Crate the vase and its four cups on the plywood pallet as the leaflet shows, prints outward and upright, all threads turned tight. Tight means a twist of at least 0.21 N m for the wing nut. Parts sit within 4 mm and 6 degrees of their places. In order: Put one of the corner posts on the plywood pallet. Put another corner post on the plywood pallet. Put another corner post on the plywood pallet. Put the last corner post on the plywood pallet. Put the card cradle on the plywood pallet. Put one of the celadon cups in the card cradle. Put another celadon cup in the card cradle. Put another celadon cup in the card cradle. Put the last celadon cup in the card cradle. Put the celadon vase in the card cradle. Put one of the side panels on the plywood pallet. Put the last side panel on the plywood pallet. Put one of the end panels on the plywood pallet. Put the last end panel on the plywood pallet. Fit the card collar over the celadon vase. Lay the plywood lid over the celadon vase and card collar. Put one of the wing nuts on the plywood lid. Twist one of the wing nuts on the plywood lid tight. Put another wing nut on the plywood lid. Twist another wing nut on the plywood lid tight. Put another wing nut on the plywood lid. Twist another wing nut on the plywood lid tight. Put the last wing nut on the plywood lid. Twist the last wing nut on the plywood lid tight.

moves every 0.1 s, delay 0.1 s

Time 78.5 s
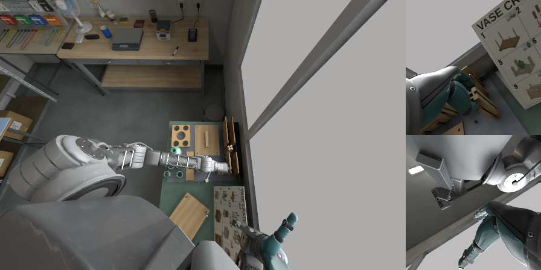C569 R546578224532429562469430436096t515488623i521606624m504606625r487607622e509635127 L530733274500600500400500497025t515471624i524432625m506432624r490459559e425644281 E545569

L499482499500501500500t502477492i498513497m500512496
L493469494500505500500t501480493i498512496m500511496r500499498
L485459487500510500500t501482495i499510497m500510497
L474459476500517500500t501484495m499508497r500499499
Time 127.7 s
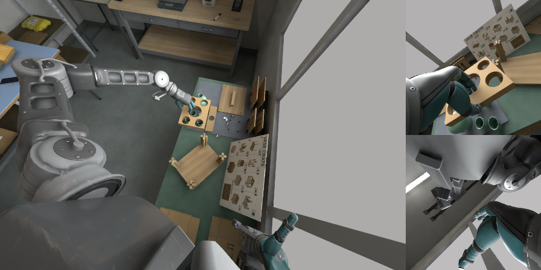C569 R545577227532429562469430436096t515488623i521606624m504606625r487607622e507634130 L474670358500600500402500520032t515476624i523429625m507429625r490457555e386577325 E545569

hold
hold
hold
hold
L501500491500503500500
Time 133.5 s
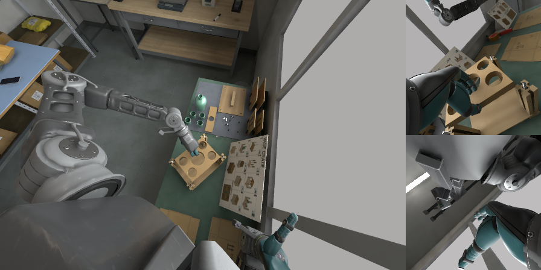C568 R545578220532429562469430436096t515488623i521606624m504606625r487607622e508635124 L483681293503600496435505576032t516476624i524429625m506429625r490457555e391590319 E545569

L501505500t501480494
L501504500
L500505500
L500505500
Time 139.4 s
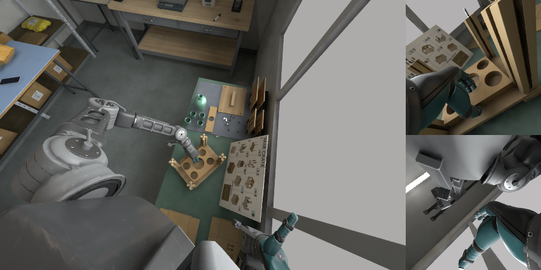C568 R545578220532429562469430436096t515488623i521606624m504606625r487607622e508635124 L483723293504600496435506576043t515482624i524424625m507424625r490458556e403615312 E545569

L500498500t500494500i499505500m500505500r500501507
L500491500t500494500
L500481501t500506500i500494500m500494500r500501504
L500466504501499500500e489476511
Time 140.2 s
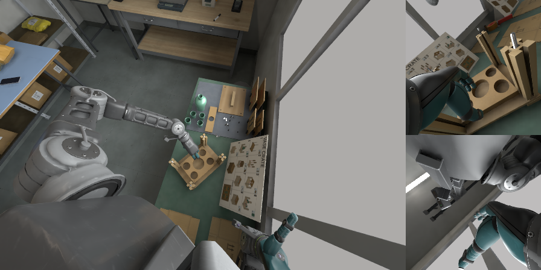C568 R545578220532429562469430436096t515488623i521606624m504606625r487607622e508635124 L482703300504600497431505572056t515488624i524417625m507417625r490460566e395599318 E545569

L492479557501490501500
L491488561501489501500
L490494562501489501500
L490500562500489501500
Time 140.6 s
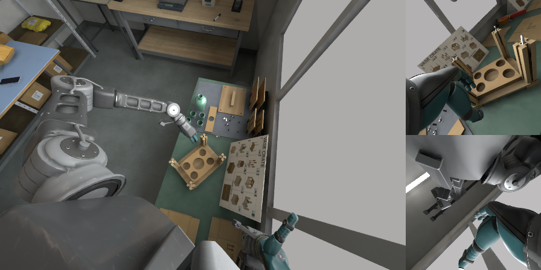C568 R545578220532429562469430436096t515488623i521606624m504606625r487607622e508635124 L479695323503600498421503562057t515489624i524417625m507417625r490460566e393594319 E545569

L490506561501489502500
L491513560501490502500
L492520557501490501500
L493528548501491501500e526524502
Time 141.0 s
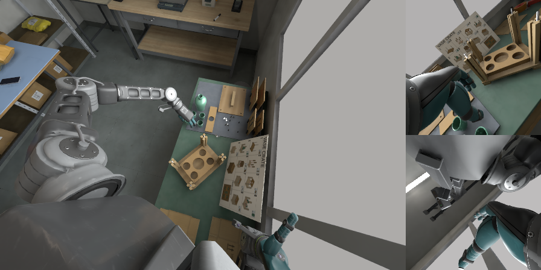C568 R545578220532429562469430436096t515488623i521606624m504606625r487607622e508635124 L475698349501600499413501549057t515489624i524417625m507417625r490460566e399600320 E545569

L494533536501493501500e529525501
L497530520e524521499
L499522508
L499512501501500501500
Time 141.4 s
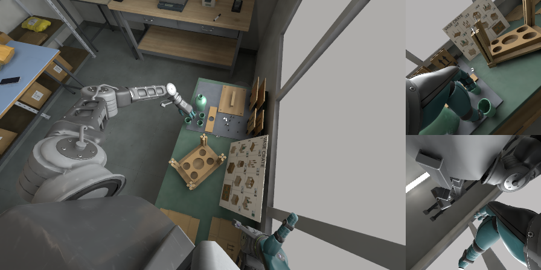C568 R545578221532429562469430436096t515488623i521606624m504606625r487607622e507635124 L473709361500600499409501542057t515489624i524417625m507417625r490460566e407608320 E545569

hold
hold
L500500500
hold
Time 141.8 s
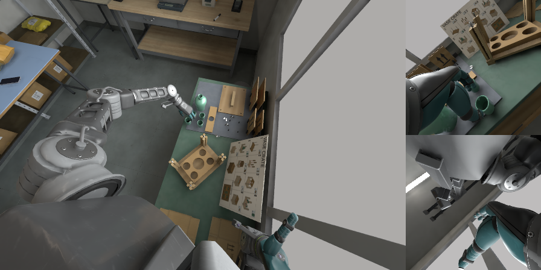C568 R545578220532429562469430436096t515488623i521606624m504606625r487607622e508635124 L472712361499600500409500542057t515489624i524417625m507417625r490460566e409609320 E545569

hold
hold
L501508501
L501516501
L501522499
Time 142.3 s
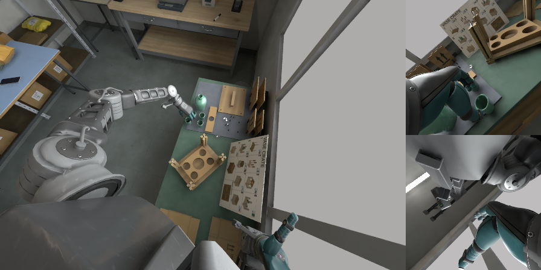C568 R545578221532429562469430436096t515488623i521606624m504606625r487607622e508635124 L473715362500600500409500542057t515489624i524417625m507417625r490460566e412612319 E545569

L500523500500499500500
L500520500
L501515500
L500508501
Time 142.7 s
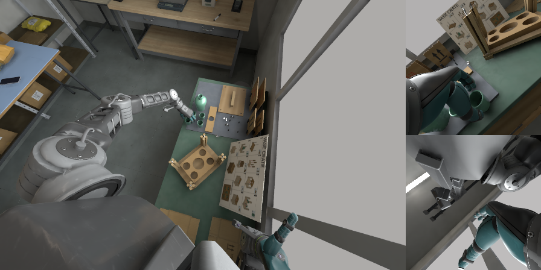C568 R545578220532429562469430436096t515488623i521606624m504606625r487607622e508635124 L473723361500600499409500541057t515489624i524417625m507417625r490460566e418617317 E545569

hold
hold
Lt500494500i500506500m500506500
Lt500495500i500502500m500502500
L500501500t501481498i499509499m500509498r500500498
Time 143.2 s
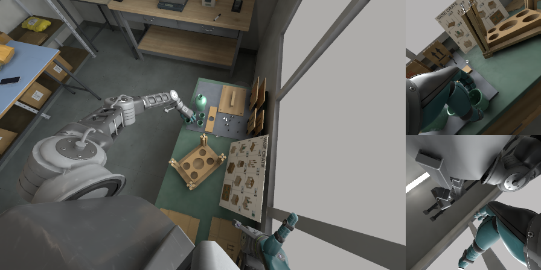C568 R545578220532429562469430436096t515488623i521606624m504606625r487607622e508635124 L473724362500600500409500541051t515486624i524420625m506420625r490460566e419618317 E545569

Lt500496500i500505500m500505500r500500501
Lt500502500i500505500m500504500r500500501
Lt500494499m500502500r500500501
Lt502475494i499511498m499510497r500500497
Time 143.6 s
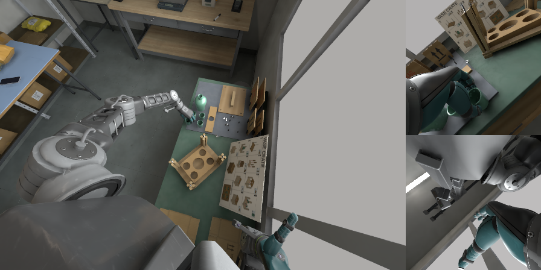C568 R545578220532429562469430436096t515488623i521606624m504606625r487607622e508635124 L473724362500600500409500541041t515480624i524425625m506425625r490460566e419618317 E545569

Lt504460485i498519495m499517493
Lt505459483i498522494m499520493r500500497
Li498524494m500521493r500500497
Lt504463486i498523494m500519494r500500497
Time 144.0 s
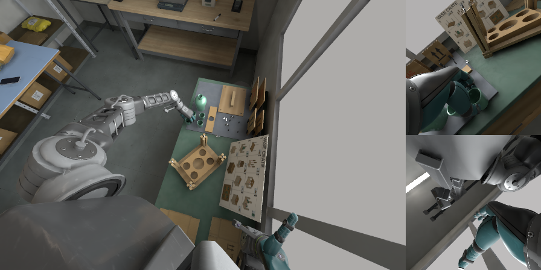C568 R545578221532429562469430436096t515488623i521606624m504606625r487607622e508635124 L473724362500600500409500541035t515476624i524425625m506427624r490460563e419618317 E545569

Lt503468489i498518496m500516495r500500497
Lt503473492i498514497m499512496r500499497
L500498500t502481495i498510498m500508498
L500491500t501488498i499506499m500505499r500499497
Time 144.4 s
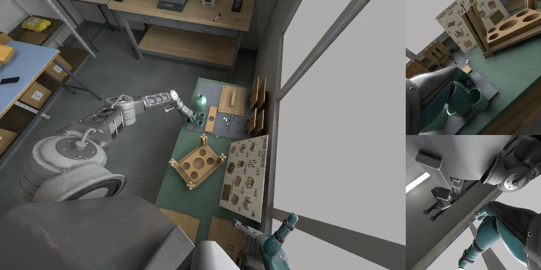C568 R545578221532429562469430436096t515488623i521606624m504606625r487607622e508635124 L473724362500600500409500541036t515477624i524426625m506427625r490459559e419618317 E545569

L500481499t501491498i499505499m500503499
L500465496i499506499m500504499r500499498
L501453489500501500500t502486497i499508499m500506499e461464509
L503453474500503500500t502480495i499511498m500509497r500498500
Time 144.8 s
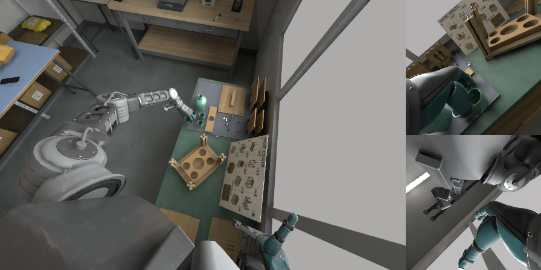C568 R545578220532429562469430436096t515488623i521606624m504606625r487607622e508635124 L473716361499600500409500541037t515478624i524426625m506427625r490458556e412613318 E545569

L506462457499504500500t503474492i499514497m500512496
L508472444499504501500t503474493r500499500
L509479440499504501500i498514497
L509484439499505500500t502475493
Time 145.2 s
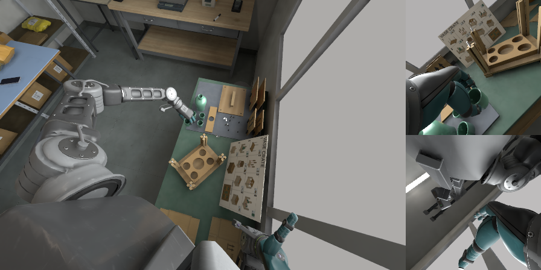C568 R545578220532429562469430436096t515488623i521606624m504606625r487607622e508635124 L475699343498600501411498546036t515477624i524426625m506427625r490457556e395596320 E545569

L509489437499505500500t502477493i498513497m500510497
L509492438499505501500t502479495i499512498m500509498
L509495438499505501500t502480495
L510497438499505500500t502481495i499511498
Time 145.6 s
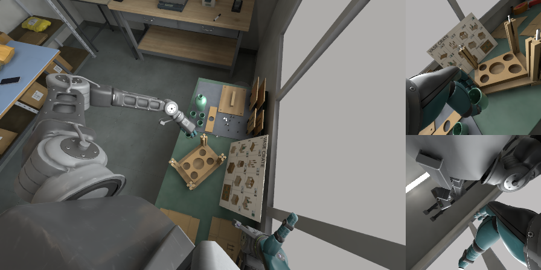C568 R545578220532429562469430436096t515488623i521606624m504606625r487607622e508635124 L479695317497600500414497552036t515477624i524426625m507427625r490457556e391592319 E545569

L509500437499504500500t501482496m500508498
L509503437499504501500t501484496i499510498m500507498e507512500
L509506438499505501500e510519498
L509511439500505501500t502484497i499509498
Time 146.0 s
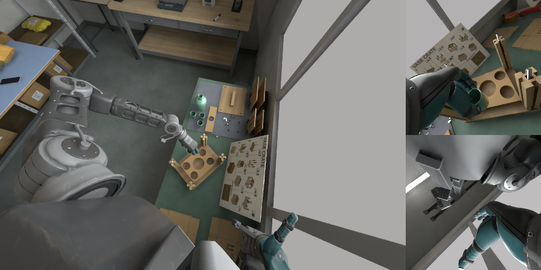C568 R545578220532429562469430436096t515488623i521606624m504606625r487607622e508635124 L482696291496600500418497557036t515478624i524426625m507427625r490457556e393597318 E545569

L507516440500504501500
L507522448500504501500t502482496i498510498m499508498
L506527459
L504526476500502500500
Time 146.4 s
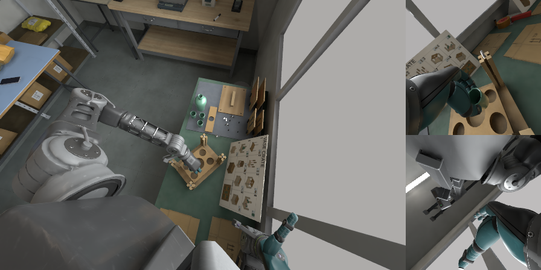C569 R545577226532429562469430436096t515488623i521606624m504606625r487607622e507634129 L485702274495600500421496562036t515478624i524426625m506427625r490457556e398610318 E545569

L501520490
L500510499
hold
L500500500
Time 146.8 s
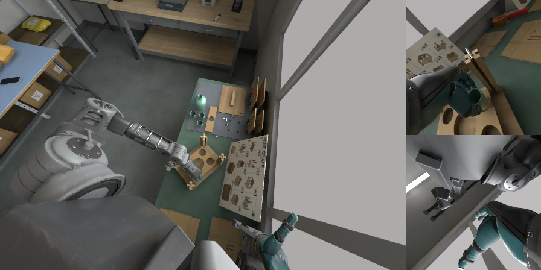C568 R545578221532429562469430436096t515488623i521606624m504606625r487607622e508635124 L486710264495600500422496563036t515478624i523426625m506428625r490457556e400615311 E545569

hold
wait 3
L500500501500500499500
L500500501500500497500
L499501501500500496500
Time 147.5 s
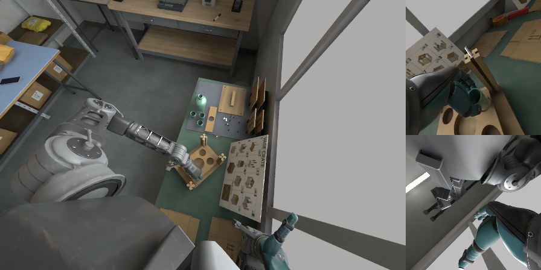C568 R545578220532429562469430436096t515488623i521606624m504606625r487607622e508635124 L486710265496600500422497563036t515478624i523426625m506428625r490457556e400615311 E545569

L498501501500500496500
L499502501
L500504501
L501509500
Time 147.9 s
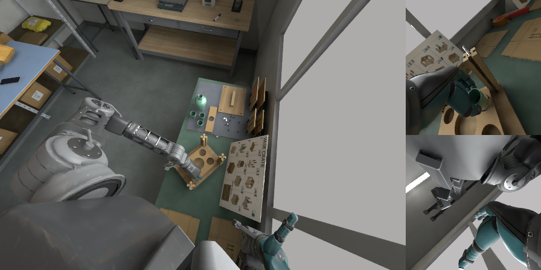C568 R545578221532429562469430436096t515488623i521606624m504606625r487607622e508635124 L486711265500600500422500563036t515478624i523426625m506428625r490457556e399614311 E545569

L500513500
L500514500
L500513500t500482496m501507498
L500509500
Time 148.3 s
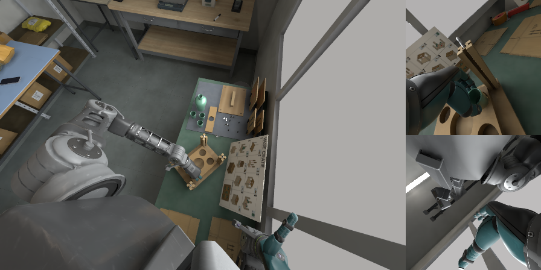C568 R545578220532429562469430436096t515488623i521606624m504606625r487607622e508635124 L486716265500600500422500563036t515478624i523426625m506428625r490457556e401616310 E545569

L500506500
L500503500
hold
hold
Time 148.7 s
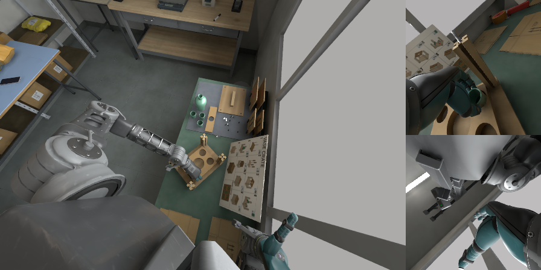C568 R545578220532429562469430436096t515488623i521606624m504606625r487607622e508635124 L486718265500600500422500563036t514478624i523426625m507427625r490457556e401617310 E545569

hold
hold
Lt503483496
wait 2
L500501500
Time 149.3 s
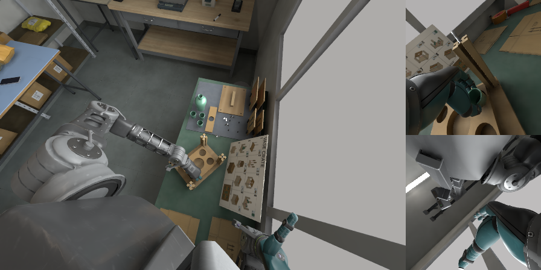C568 R545578220532429562469430436096t515488623i521606624m504606625r487607622e508635124 L486718265500600500422500563036t515478624i523426625m507427625r490457556e401617310 E545569

Lt501482495
L500501500
Lt502481495m499508498
L500501500t502479495i499512498m499509498
Lt502477494m499510497
Li499513498m500510497
hold
Lt502478494i498512497m500509497
hold
Lt502480495i498511498m500508498
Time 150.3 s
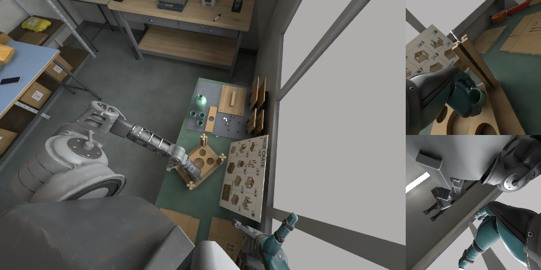C568 R545578221532429562469430436096t515488623i521606624m504606625r487607622e508635124 L486718265500600500422500563036t515478624i524426626m506428625r490457556e401617310 E545569

Lt502479495i499511498
Lt501483496i499509498m500506498
Lt500494499i500503499m500502499
Lt500501500i500499500m500499500
Lt500503500i500497500m500497500
Lt500505500i500495500m500495500
Lt500507500i500494500m500494500r500502504
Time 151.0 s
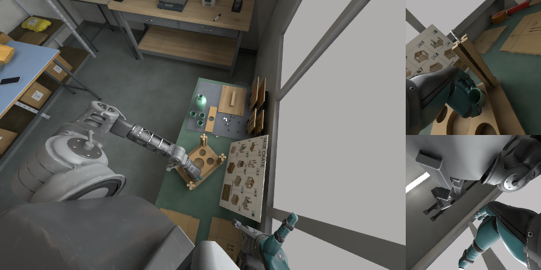C568 R545578220532429562469430436096t515488623i521606624m504606625r487607622e508635124 L486718265500600500422500563041t515480624i524423625m506425625r490457556e401617310 E545569

Li500498500m500496500r500501505
Lt500503500r500501505
L500499500t500494500i500505500m500504500r500502507
L500491500t500494500i500505500
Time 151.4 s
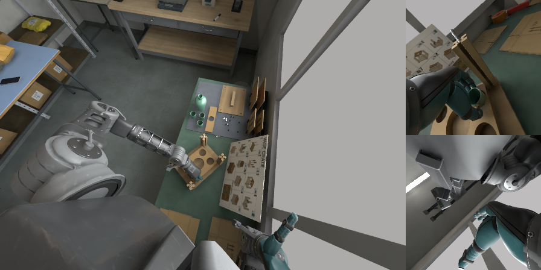C568 R545578220532429562469430436096t515488623i521606624m504606625r487607622e508635124 L486719265500600500422500563051t515486624i524420625m506420625r490458561e401617310 E545569

L500480501t500504500i500496500m500496500
L500464503500499500500
L501451508500498500500
L502446519500496500500
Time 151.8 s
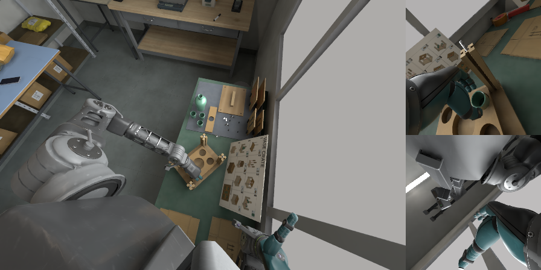C568 R545578220532429562469430436096t515488623i521606624m504606625r487607622e508635124 L486708266500600500422500562054t515487624i524418625m506418625r490460566e397611312 E545569

L503448531500495500500
L504454542500493500500
L505461549500491500500
L506469554500490500500
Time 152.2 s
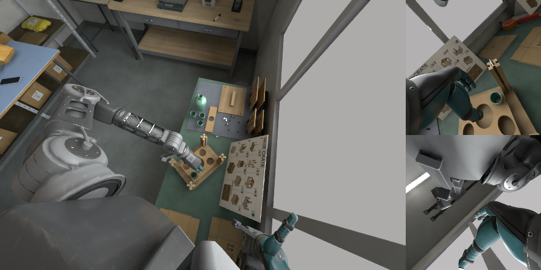C568 R545578221532429562469430436096t515488623i521606624m504606625r487607622e508635124 L487687279501600501417500555056t515489624i524417625m506417625r490460566e392596318 E545569

L507476558499489500500
L507483561500489500500
L507488562500488500500
L506494563500488501500
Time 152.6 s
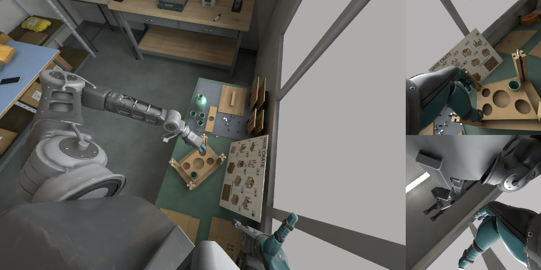C568 R545578221532429562469430436096t515488623i521606624m504606625r487607622e508635124 L490678303500600500409500542056t515489624i524417625m506417625r490460566e390587319 E545569

L506500563500488500500
L507508563500488500500
L507515561500489500500
L506523558501489500500
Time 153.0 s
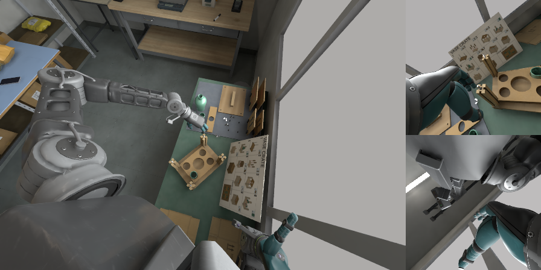C568 R545578220532429562469430436096t515488623i521606624m504606625r487607622e507635124 L493679329500600499403500525056t515489624i524417625m506417625r490460566e394591321 E545569

L505531554501490500500
L504542546501491500500
L504549537501493500500e529532500
L502553525501495500500
